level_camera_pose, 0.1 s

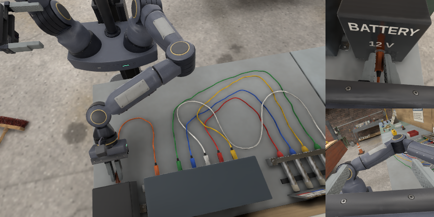R -351 300 385, 98 7 17, 15 22 -96, 110. L -166 579 8, 15 62 -77, -98 0 -19, 14. Camera 1495, -2 91 40, 100 2 0
R412575346598507517515522404110 L459645252515562423402500481014

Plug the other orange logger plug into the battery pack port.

L459644249515561422402500481000
